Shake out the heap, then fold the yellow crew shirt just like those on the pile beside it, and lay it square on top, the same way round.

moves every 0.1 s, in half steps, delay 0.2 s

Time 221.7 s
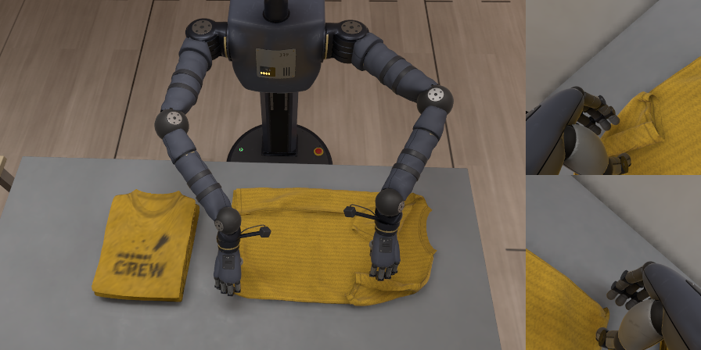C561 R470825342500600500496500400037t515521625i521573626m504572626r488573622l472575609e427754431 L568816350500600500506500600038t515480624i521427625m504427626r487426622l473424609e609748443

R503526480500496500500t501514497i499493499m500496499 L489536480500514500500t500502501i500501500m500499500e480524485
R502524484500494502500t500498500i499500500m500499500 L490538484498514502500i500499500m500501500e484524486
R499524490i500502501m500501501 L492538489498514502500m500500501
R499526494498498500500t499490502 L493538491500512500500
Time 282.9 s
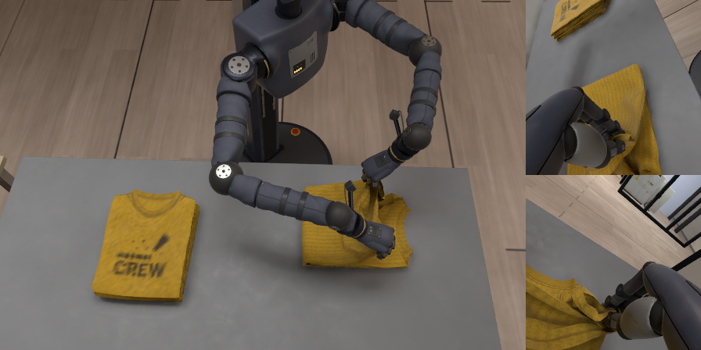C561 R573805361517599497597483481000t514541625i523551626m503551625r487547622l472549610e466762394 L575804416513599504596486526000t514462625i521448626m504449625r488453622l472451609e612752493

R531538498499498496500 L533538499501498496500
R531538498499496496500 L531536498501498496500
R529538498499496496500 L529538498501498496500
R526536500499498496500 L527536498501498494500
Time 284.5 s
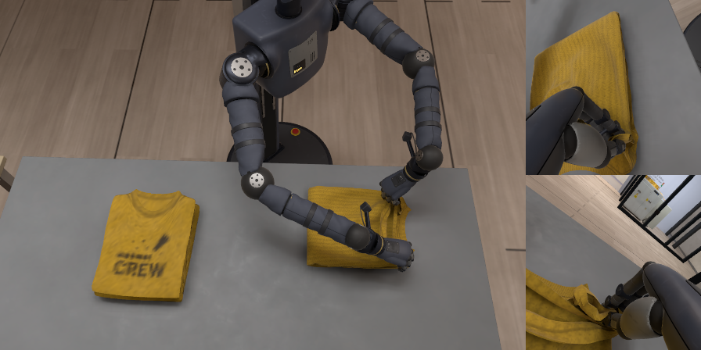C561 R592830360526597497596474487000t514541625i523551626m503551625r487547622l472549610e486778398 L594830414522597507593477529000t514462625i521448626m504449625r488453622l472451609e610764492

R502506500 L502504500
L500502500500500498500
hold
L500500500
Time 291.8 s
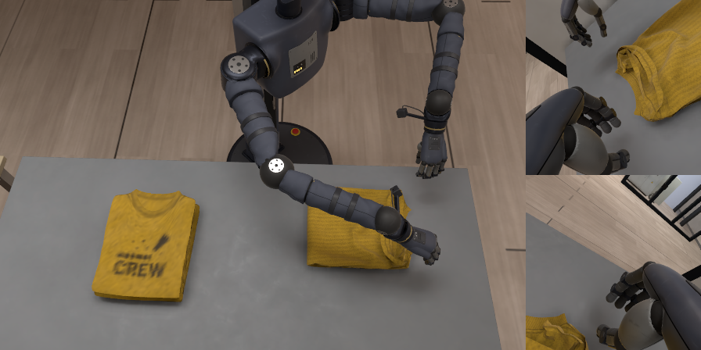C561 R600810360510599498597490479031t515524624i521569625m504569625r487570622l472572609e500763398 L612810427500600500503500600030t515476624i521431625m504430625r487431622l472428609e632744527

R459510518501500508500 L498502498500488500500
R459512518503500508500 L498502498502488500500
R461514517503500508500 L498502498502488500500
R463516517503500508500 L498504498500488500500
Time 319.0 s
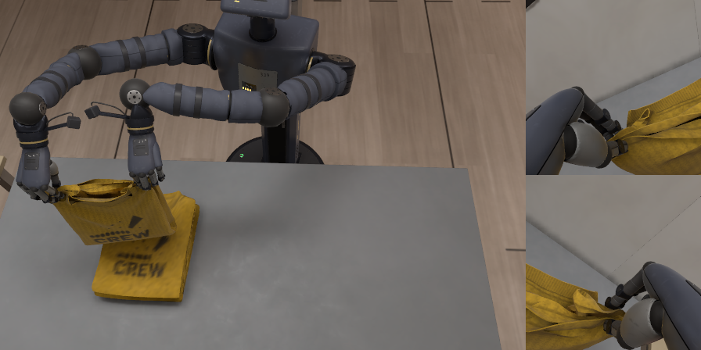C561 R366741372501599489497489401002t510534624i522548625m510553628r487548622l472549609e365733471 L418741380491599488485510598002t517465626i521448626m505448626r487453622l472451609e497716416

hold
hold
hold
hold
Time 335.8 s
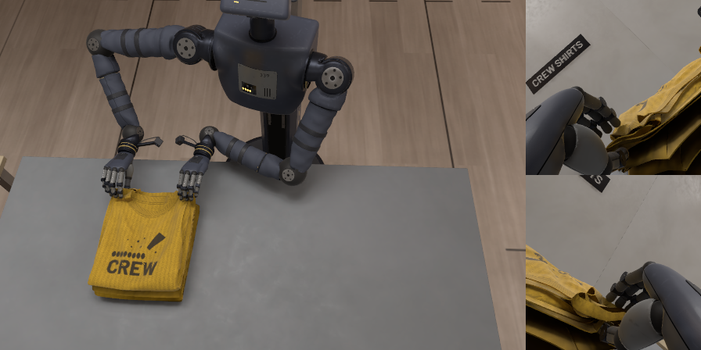C561 R374822413496554416487416447029t516526624i521569625m504570625r487568621l472570609e356767523 L426822410485556418523582552028t515474624i521431625m504431625r487432622l472430609e513815427

Le507512511
R500498500 L500500500e508516515
L500500500e506514513
Le506510513
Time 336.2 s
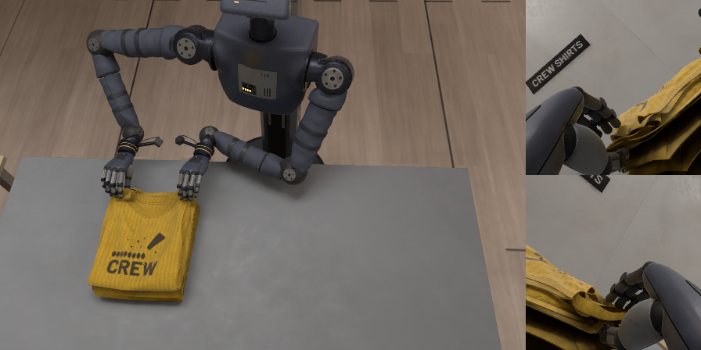C561 R374822413496554416487417446028t515526624i521568625m504568625r487569621l472570609e356767523 L426822410485556419523582552028t515474624i521432626m504432625r487431622l472429609e513817429

R500500502 L502500502500500498500
R499500506502500498500 L501500506502500498500t501503501e506512515
R501500510 L503500510e505516521
R500498514504502499500t499499501 L502500514502502498500e505514519
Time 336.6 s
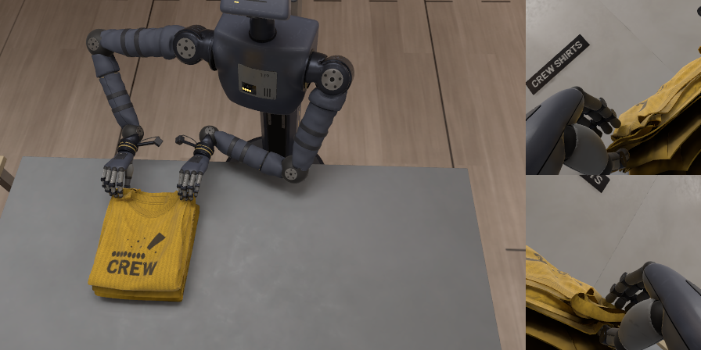C561 R374821413496555416487417446029t515525624i521568625m504568625r487569621l472570609e356766523 L426821410486556419524582553028t515475624i521432626m504432625r487431622l472429609e514819431

R499500518504502499500 L502500516504502499500
R499500518505502497500 L503500519507502497500
R499498518505502497500 L503498521507502497500t500500499
R497498520506502499500t500499500 L503498519504502499500t500498499e501510520
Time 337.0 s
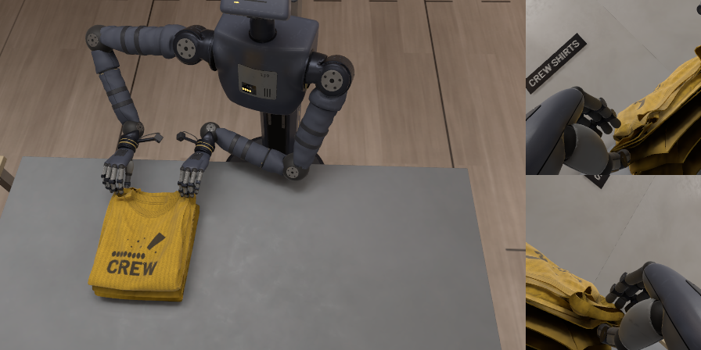C561 R374821416496557418485419444029t515525625i521568625m504568625r487569621l472570609e356764525 L427822414486559421525580555030t515477625i521432626m504432625r487431622l472429609e515822435

R499498520506500499500 L503496519506502499500
R499498520508500497500t500501499 L503496519507502497500
R499496518508502497500 L503496519509502495500
R497492518508502497500 L506494517509502495500
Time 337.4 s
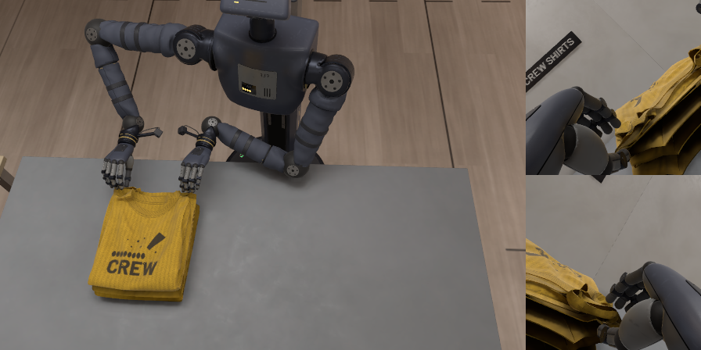C561 R373821421496561421483422440029t514524625i521568625m504568625r487569621l472570609e356760528 L428821418485563424528577558029t516476624i521432626m504432625r487431622l472429609e516824439

R497492518510502497500 L506492517509504495500
R498492516510502499500 L506492517509504495500
R498490514508500499500 L506492515508502497500e496498497
R496492514506500499500 L504492513508502497500e493494491
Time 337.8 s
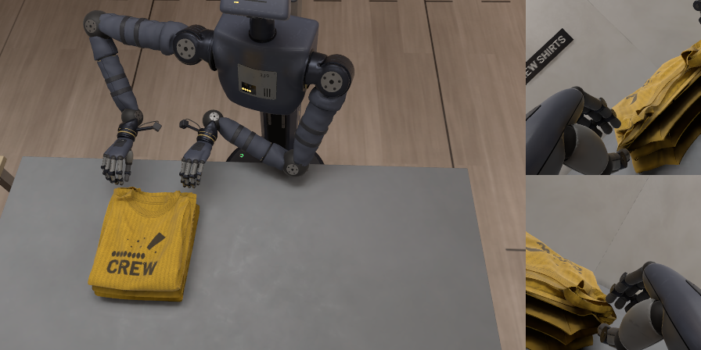C561 R373820425496567426480427435028t515525624i521568625m504568625r487569621l472570609e357754531 L429820422486569429532571562029t516475624i521432626m504432625r487431622l472429609e516824440

R497494510504500499500 L503494508e495496495
R499496506504500499500 L503496507502500498500e498498500
L501498504502500500500
hold
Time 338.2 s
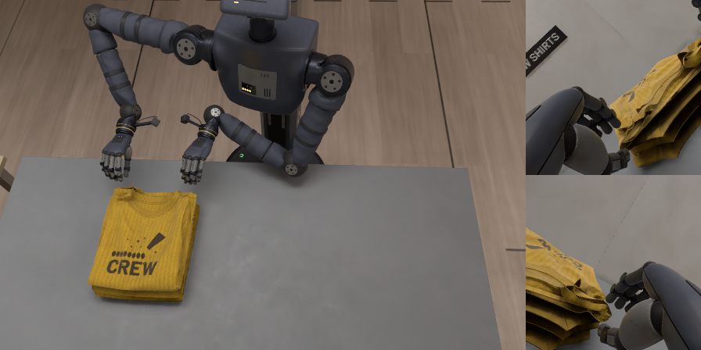C561 R372819428497570429480430432028t515525624i521568625m504568625r487569621l472570609e358750534 L430819425487572432534568565029t516475624i521432626m504432625r487431622l472429609e515824440

R500500500
hold
L500498500
R500492500e500494502 L502490500e500492500
R500476500e500478502 L502476500e500478498
R502462500e500464500 L500462500e500464500
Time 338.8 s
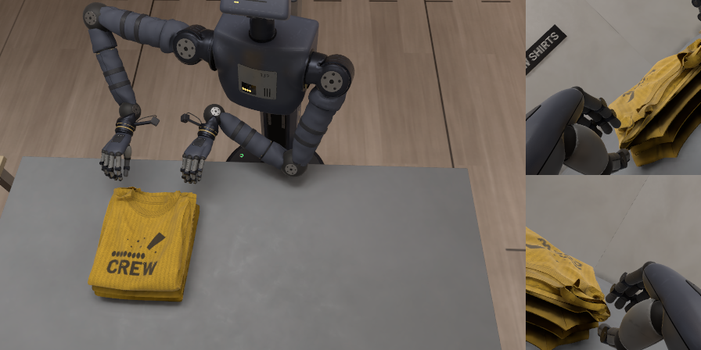C561 R372818428496571429479430431028t515525624i521568625m504568625r487569621l472570609e358749534 L430818425487573433534567566029t516475624i521432626m504432625r487431622l472429609e514824440

R502452502e502454502 L500452500e498458500
R500448500e502452502 L500450500e498458500
R500454500e502456502 L500454500e498458500
R500460500e500460500 L500460500e500458500
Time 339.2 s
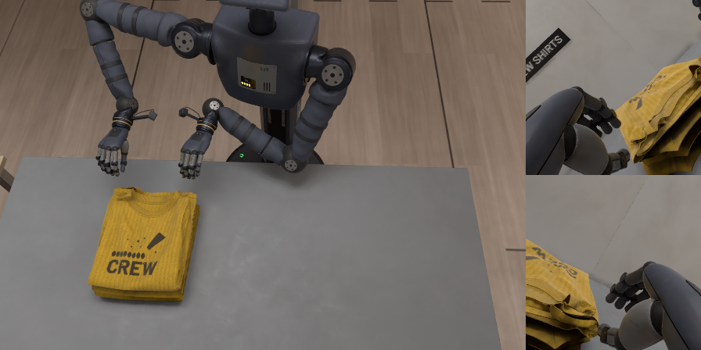C561 R372809428496571429479430431028t515525624i521568625m504568625r487569621l472570609e359741535 L430809425486573432534567566029t516475624i521432626m504432625r487431622l472429609e514817440

R500458500e500460500 L500460500e500458500
R502458500e500460500 L502458500e500460500
R502460500e500460498 L502460500e500460500
R500466500e499464496 L500466500e502462500
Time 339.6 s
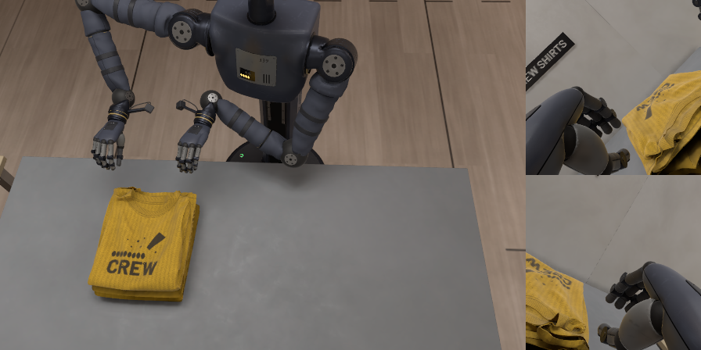C561 R372799428496571429479430431028t515525624i521568625m504568625r487569621l472570609e359732535 L430800425486573433534567566029t516475624i521432626m504432625r487431622l472429609e514807440

R500478500e497476493 L500480500e506466501
Le504484501
hold
hold
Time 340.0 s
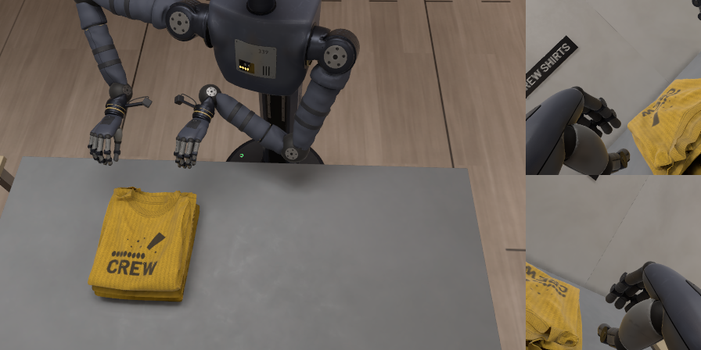C561 R372793428496571429480430431028t515525624i521568625m504568625r487569621l472570609e358724535 L430793425486572432534567566029t516475624i521432626m504432625r487431622l472429609e514799440

hold
hold
R500494500502502500500t500494500i500506500m500506500r500506500l500506500 L505494495502504500500t499505500i500494500m500494500r500494500l500494500
R500486500506502501500 L508492489504506501500
R502478500512502502500 L512490484504508503500
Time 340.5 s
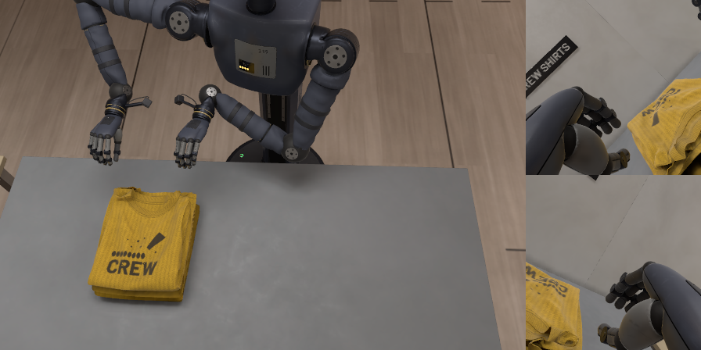C561 R372793428496571429480430431028t515525624i521568625m504568625r487569621l472570609e358724534 L430794425486573432534567566029t516475624i521432626m504432625r487431622l472429609e514799440

R504472501516504502500l500502500 L519486478505512505500t500502500
R508464501518504503500 L524484473508514503500
R510460501520504503500 L526482471508516503500
R510460503520502503500 L528482472507518505500
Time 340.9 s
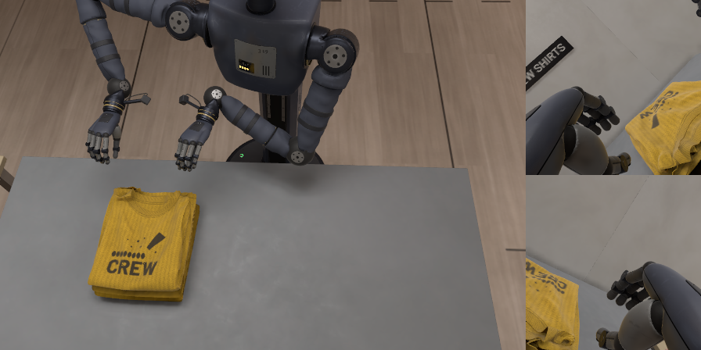C561 R372790428494576435478436426040t514520624i521574625m504574625r487575621l472576609e360720537 L432791422481574436537566565039t515480624i521426626m504426625r487426622l472423609e520799436

R512462504520502503500 L530482474507518505500
R514462502520504503500 L532482474507516505500e557486466
R514462502520504501500 L532484474507516505500e559484466
R514462502520504499500 L534484476510514501500e555484471
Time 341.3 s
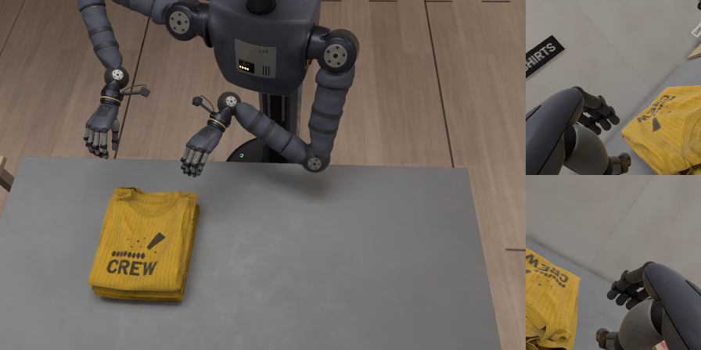C561 R374781429491585448478447418040t514519624i521574625m504574625r487575621l472577609e362712540 L438788416471577444544563564039t515480624i521426626m504426625r487425622l472423609e531798429

R516462502520504499500 L535484479510512497500e548482474
R518462503521502497500 L533482478511510493500e538480475
R520462503521502495500 L535482479514508490500e530478474
R526460502519502495500 L537484479514506488500e528478474
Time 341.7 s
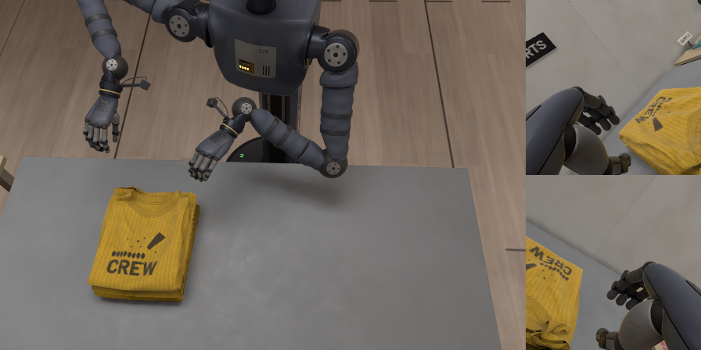C561 R377773430490592462475460411040t514519624i521574625m504574625r487575621l472577609e365699537 L445784411464581453550559563040t515480624i521426626m504426625r487425622l472423609e543794422

R530460502519502493500 L539484479512506488500e528476476
R534462503519502493500 L539484481514508488500e530476476
R536462501519502495500 L541484482514506488500e529476478
R536466501517502494500e582418461 L539486483512506490500e529476482
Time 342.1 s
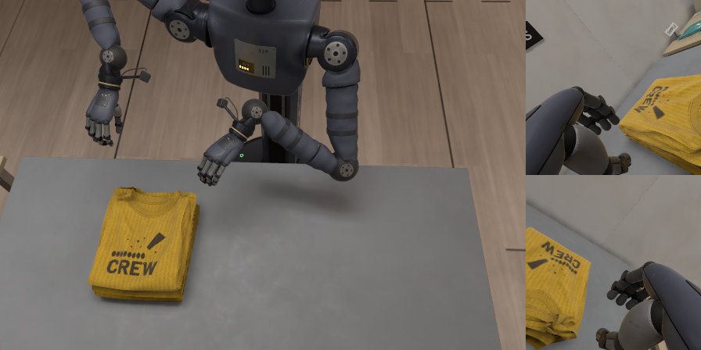C561 R383765432493597477473476407040t514519624i521574625m504574625r487575621l472577609e374679530 L453781407469588463558548565040t515480624i521426626m504426625r487425622l472423609e550789417

R532470501515502494500e561450480 L534488487509506491500e529476484
R530472500515502496500e533476497 L534488489509504491500
R534470501515502496500e515492506 L536488487512504490500
R540468504517502494500e501502510 L540488488512506488500
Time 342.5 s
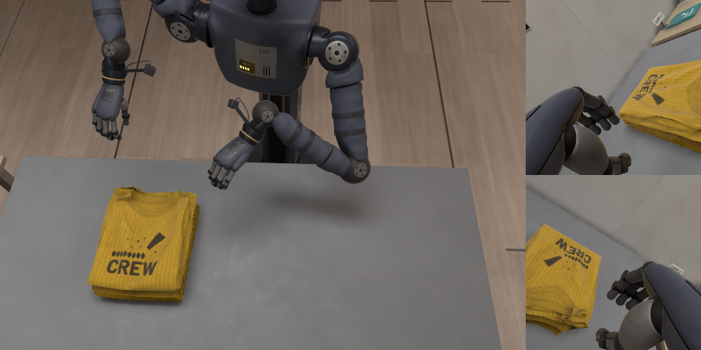C561 R391757432497599490471490405040t514519624i521574625m504574625r487575621l472577609e391661522 L462778403475593473565537566040t515480624i521426626m504426625r487425622l472423609e557784412

R542468502517502492500e487510508 L540488488512506490500
R540474502515502494500e479514503 L538488489509506491500
R530480502511500495500e480512499 L529492492507504493500
R518488503508500497500e484508498 L519496495505502495500
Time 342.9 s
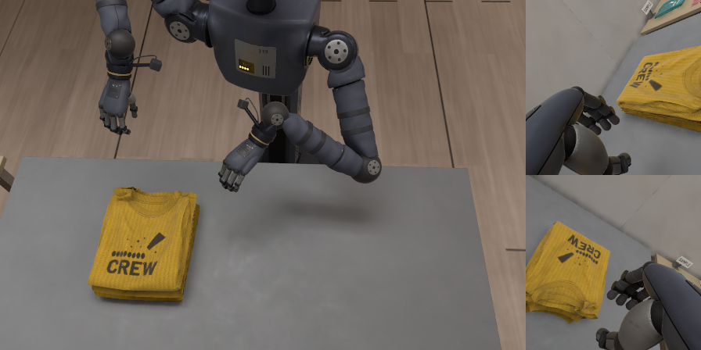C561 R399750433500600502469502405040t514519624i521574625m504574625r487575621l472577609e392661523 L471776401481597482570526566040t515480624i521426626m504426625r487425622l472423609e564778410

R508494501
L502498500
L500498500
hold
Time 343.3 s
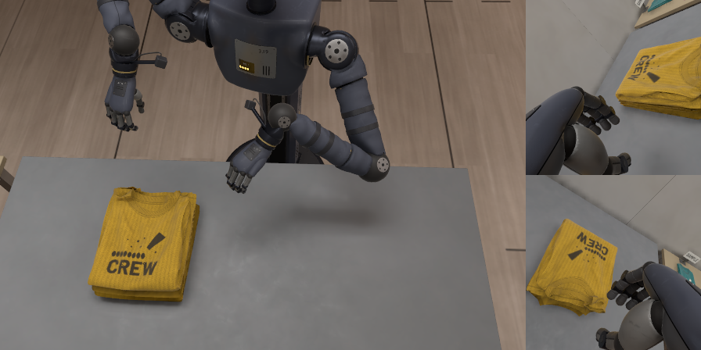C561 R404747434502600508469509405040t514519624i521574625m504574625r487575621l472577609e389663523 L475775400485598486573521565040t515480624i521426626m504426625r487425622l472423609e568775409

hold
Rt501499500i500501500m500501500r500501500l500501500
R495506495500500498500t501495500i500505500m500505500r500505500l500505500e487508494
R490512488502498498500e472516484
R482522481504496499500e461526474
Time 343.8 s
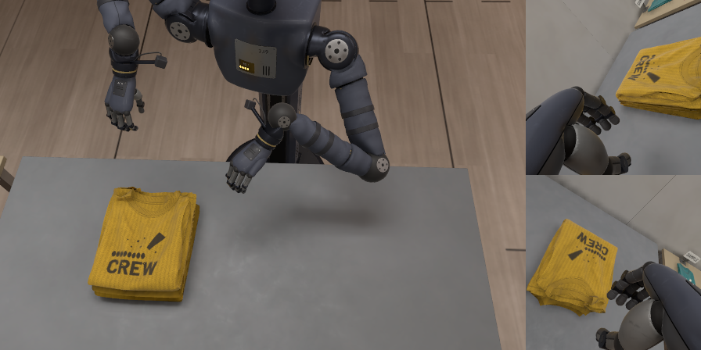C561 R404747433502600508469509405040t515519624i521574625m504575625r487575621l472577609e389663523 L475774400485598486573521565040t515480624i521426626m504426625r487425622l472423609e567775409

R477528475504494499500e452536467
R474534470506494499500e445546464
R472538468507494497500e445552460
R472542470507492497500e459542460
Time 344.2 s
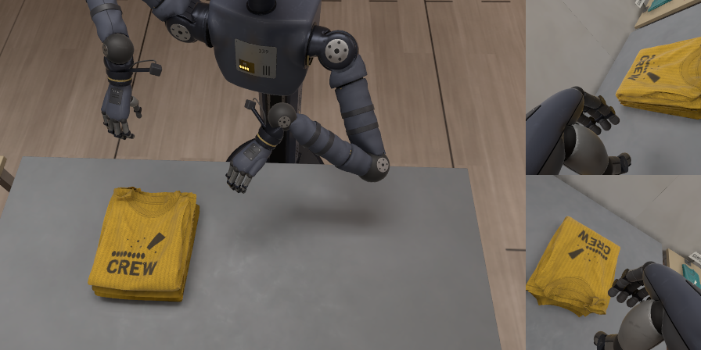C561 R401752430503599511472512405050t515515624i521579625m504579625r487579621l472581609e381668517 L475775400485598486573521565040t515480624i521426626m504426625r487425622l472423609e568775409

R472542470507492497500
R476542470505494497500
R476544472504494499500
R475544474506492499500
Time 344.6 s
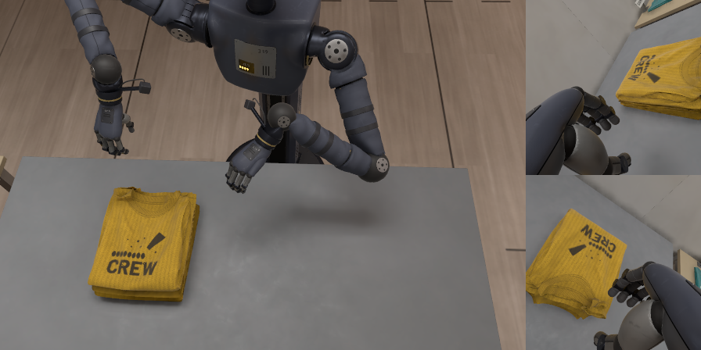C561 R394761423505598517478518404050t515515624i521579625m504579625r487580621l472581609e372677508 L475774400485598486573521565040t515480624i521426626m504426625r487425622l472423609e567775409

R477544475507492497500
R479546475507494497500
R479546477506494499500
R481546479504492499500
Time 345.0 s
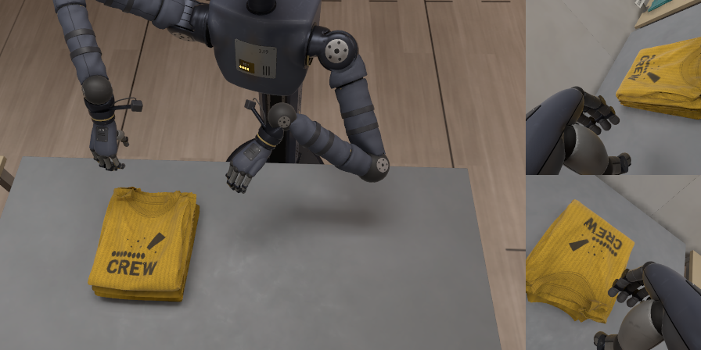C561 R389771417506597522483523404050t515515624i521579625m504579625r487580621l472581609e369682499 L475774400485598486573521565040t515480624i521426626m504426625r487425622l472423609e567775409

R483546479505492497500
R482548481507494497500
R482550483506494499500
R484548484506492499500
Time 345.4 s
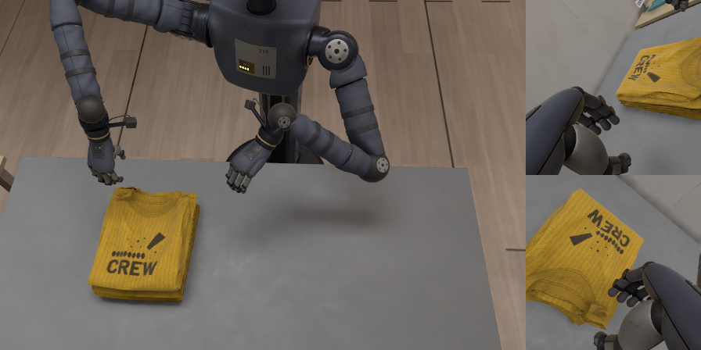C561 R385781412506596527489528405050t515515624i521579625m504579625r487580621l472581609e366688490 L475774400485598486573521565040t515480624i521426626m504426625r487425622l472423609e567775409

R486548484505492497500
R486550486505494497500
R488550488504494499500
R488552488502494498500e505524464
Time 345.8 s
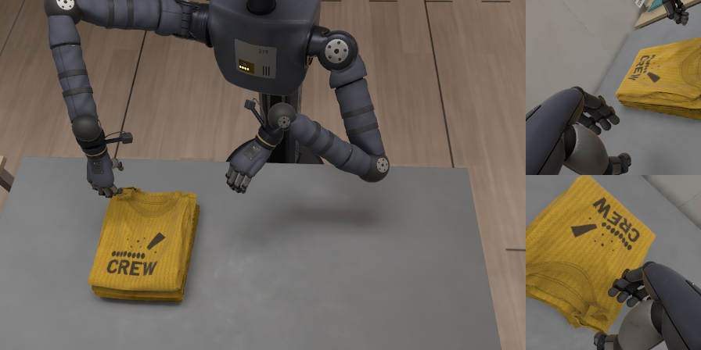C561 R381792409506594533495533406050t515515624i521579625m504579625r487580621l472581609e365695482 L475775400485598486573521565040t515480624i521426626m504426625r487425622l472423609e567775409

R490554488502496498500e505526466
R491554491502496498500
R493554493502496498500
R494548499
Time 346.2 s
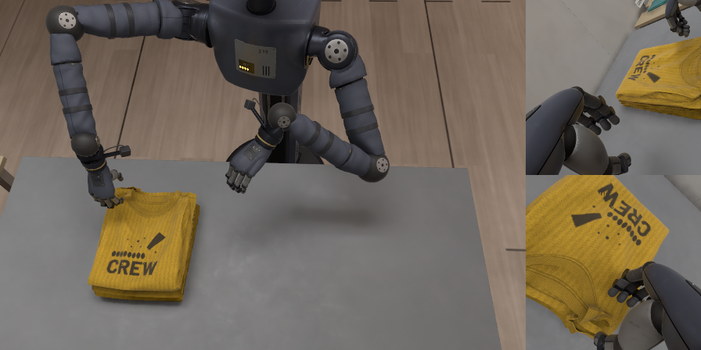C561 R378804406506593536500536407050t515515624i521579625m504579625r487580621l472581609e365702474 L475775400485598486573521565040t515480624i521426626m504426625r487425622l472423609e567775409

R495540503500498500500e507512479
R499532506e511500479
R501522504e513494482
R499510504
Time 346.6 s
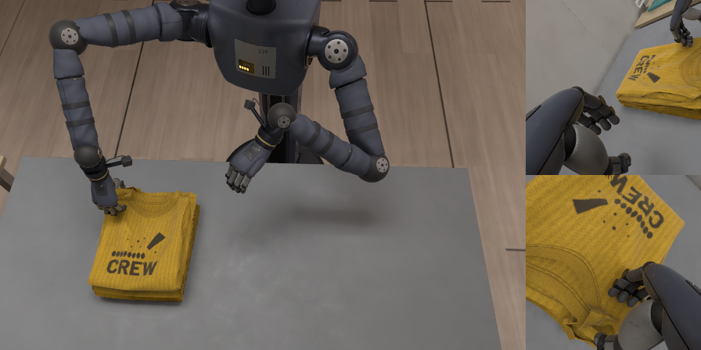C561 R377815406507592538502538407050t515515624i521579625m504579625r487580621l472581609e365708470 L475774400485598486573521565040t515480624i521426626m504426625r487425622l472423609e567775409

hold
hold
R500500500
hold
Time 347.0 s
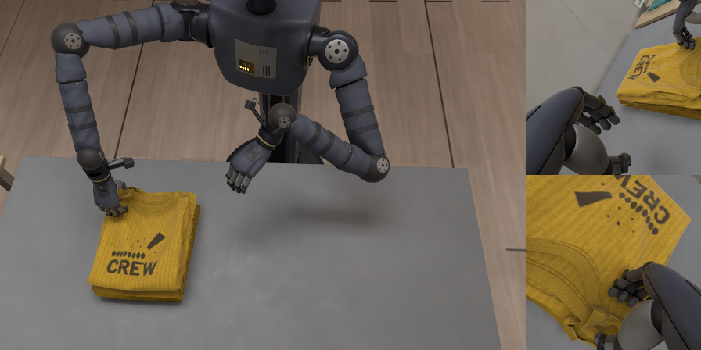C561 R377818406506593537503537407050t515515624i521579625m504579625r487580621l472581609e367708467 L475775400485598486573521565040t515480624i521426626m504426625r487425622l472423609e567775409

R500500502
R499500506
R499500510
R498500512
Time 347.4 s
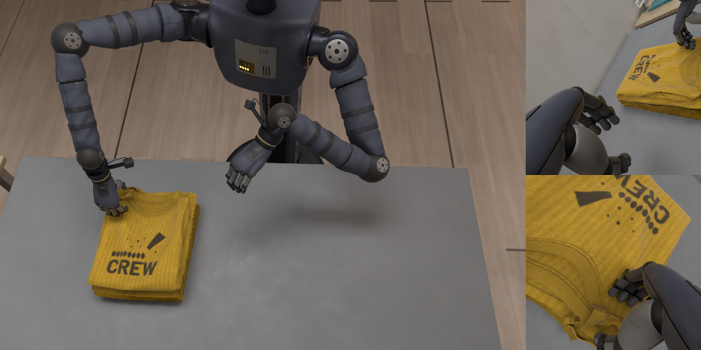C561 R377818407506593537502537407050t515515624i521579625m504579625r487580621l472581609e367708467 L475775400485598486573521565040t515480624i521426626m504426625r487425622l472423609e567775409

R498500512
R500500512
R500500512
R498500514
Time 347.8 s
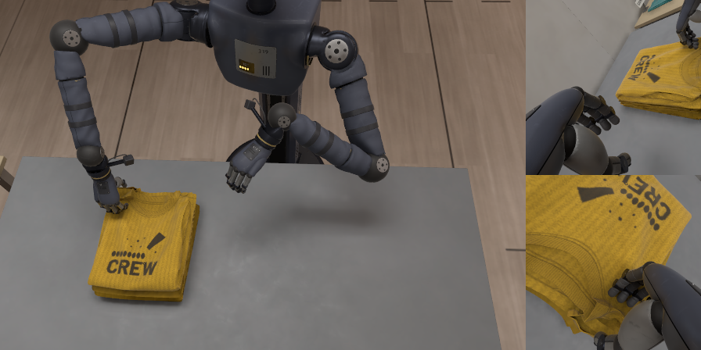C561 R377818409506593537502537407050t515515624i521579625m504579625r487580621l472581609e366707469 L475774400485598486573521565040t515480624i521426626m504426625r487425622l472423609e567775409

R498500514
R498500512
R499500510
R499500506
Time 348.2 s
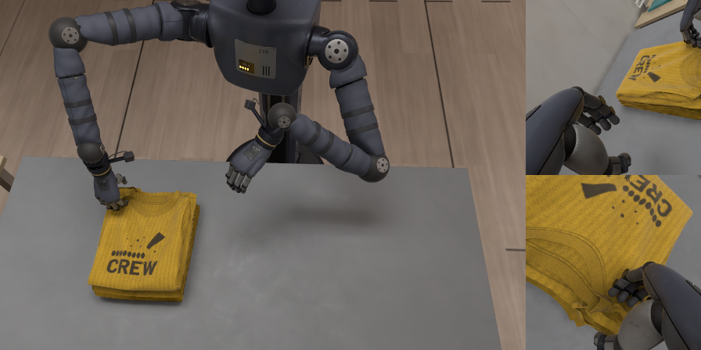C561 R376818412506593537502537407050t515515624i521579625m504579625r487580621l472581609e366706470 L475774400485598486573521565040t515480624i521426626m504426625r487425622l472423609e567775409

hold
R500500502
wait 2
R500500502
R499500506
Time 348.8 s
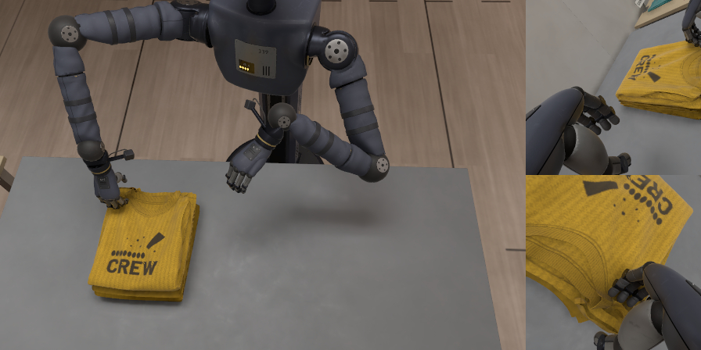C561 R376818413506593537502537407050t515515624i521579625m504579625r487580621l472581609e365706472 L475775400485598486573521565040t515480624i521426626m504426625r487425622l472423609e567775409

R499500510
R498500512
R498500514
R498500514
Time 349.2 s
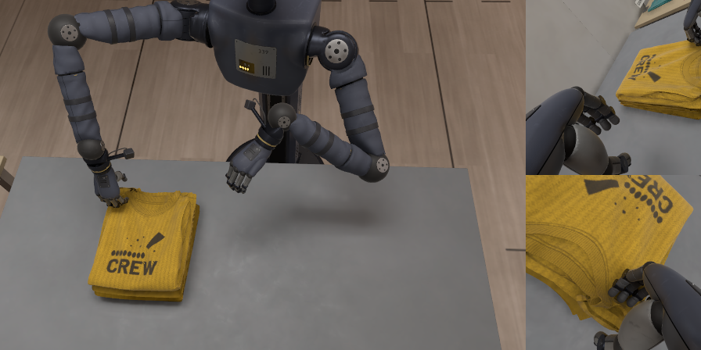C561 R376818415506593537502537407050t515515624i521579625m504579625r487580621l472581609e365706472 L475775400485598486573521565040t515480624i521426626m504426625r487425622l472423609e567775409

R498500512
R500500512
R501500510
R499500508
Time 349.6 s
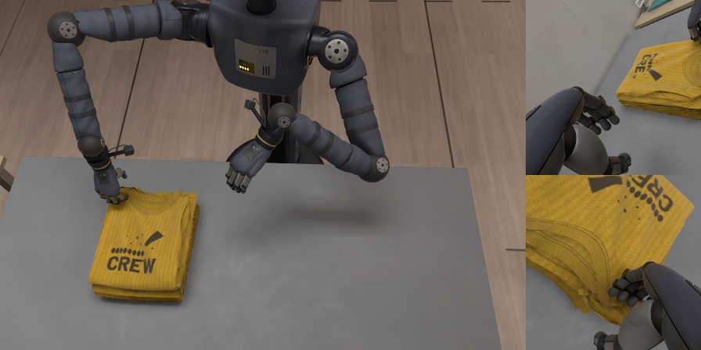C561 R376818417506593537502537407050t515515624i521579625m504580625r487580621l472581609e364705474 L475775400485598486573521565040t515480624i521426626m504426625r487425622l472423609e567775409

Rm501499500
hold
hold
hold
hold
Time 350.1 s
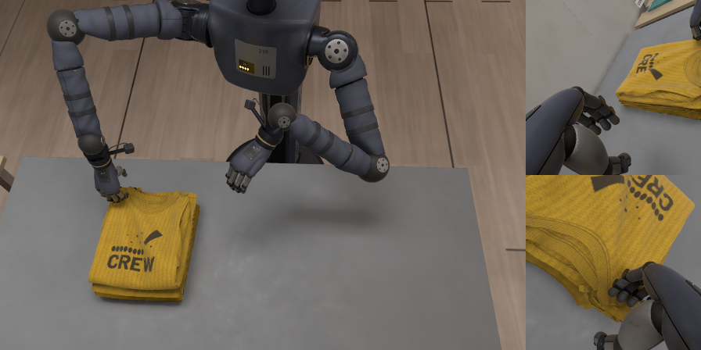C561 R375818419506593537502537407050t515514624i521579625m505579625r487580621l472581609e364704475 L475775400485598486573521565040t515480624i521426626m504426625r487425622l472423609e567775409

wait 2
R500500498m499499500
R503500496
R503500492
R504500488
R504500488
R504500488m500501500
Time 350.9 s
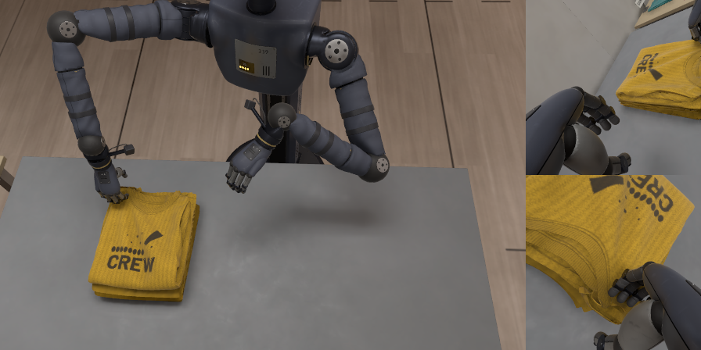C561 R376818417506593537502537407050t515514624i521579625m504579625r487580621l472581609e364705474 L475774400485598486573521565040t515480624i521426626m504426625r487425622l472423609e567775409

R502500488
R502500488
R503500490
R503500494
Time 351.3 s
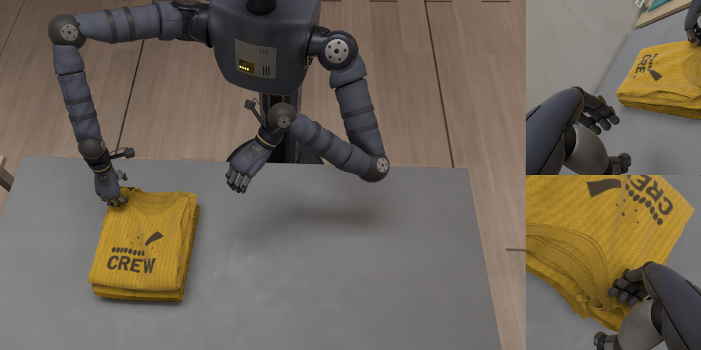C561 R376818415506593537502537407050t515514624i521579625m504579625r487580621l472581609e365706473 L475774400485598486573521565040t515480624i521426626m504426625r487425622l472423609e567775409

R501500496
hold
hold
R500494500
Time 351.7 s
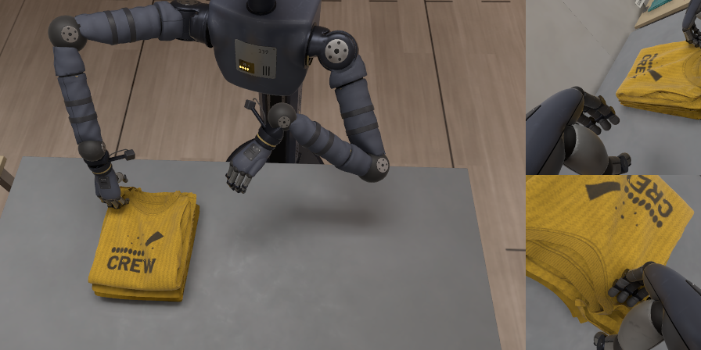C561 R377818413506592537502537407050t515514624i521579625m504579625r487580621l472581609e365706471 L475774400485598486573521565040t515480624i521426626m504426625r487425622l472423609e567775409

R500488500
R502480500
R502476500
R504476501
R506482501e506482499
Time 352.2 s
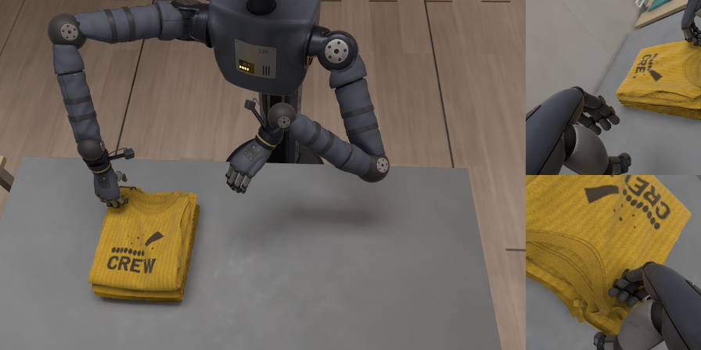C561 R377816413506593537502537407050t515514624i521579625m504580625r487580621l472581609e365705472 L475775400485598486573521565040t515480624i521426626m504426625r487425622l472423609e567775409

R508488499500502502500e511480492
R514496498499502504500
R520500501501502504500
R526500500501502504500e517484482
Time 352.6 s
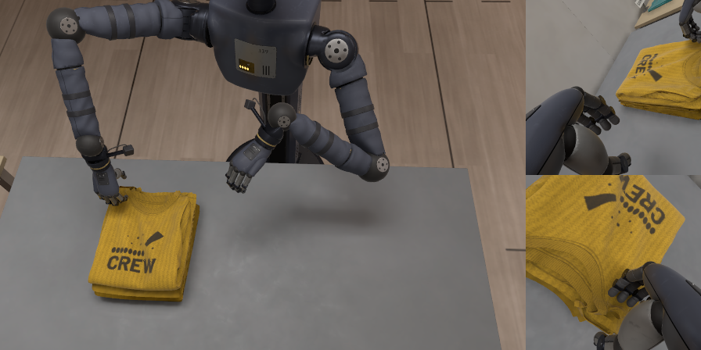C561 R378812413506593537502537407050t515514624i521579625m504580625r487580621l472581609e366701473 L475774400485598486573521565040t515480624i521426626m504426625r487425622l472423609e568775409

R530500502499502504500e514488484
R534500503499502504500e514488486
R536500503501502504500e517490482
R536500501501502504500e517490482
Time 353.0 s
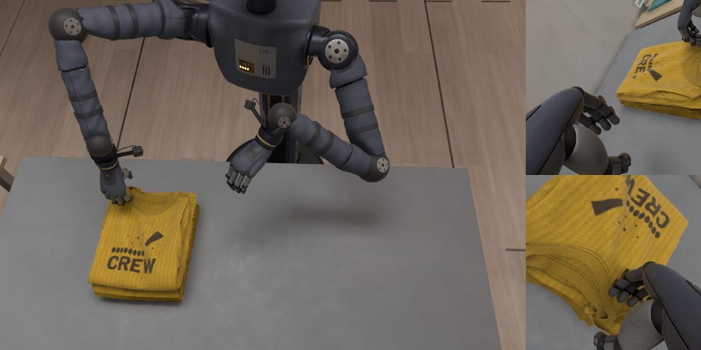C561 R383812413503593537499537407050t515514624i521579625m504580625r487580621l472581609e370697469 L475774400485598486573521565040t515480624i521426626m504426625r487425622l472423609e568775409

R534500501499502504500e512494488
R534500503499502504500e507498491
R530500502499502504500e505500491
R526500502499502504500e505500491
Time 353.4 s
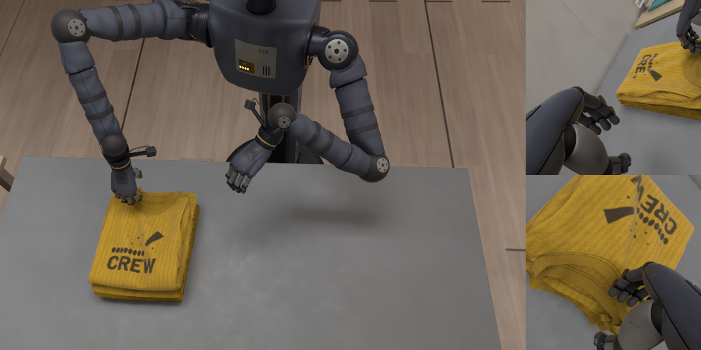C561 R391812414501593538496538407050t515514624i521579625m504580625r487580621l472581609e373695465 L475775400485598486573521565040t515480624i521426626m504426625r487425622l472423609e567775409

R520502503e503504492
R516506502500500502500e499510496
R512514502e495518495
R510522503e493524495
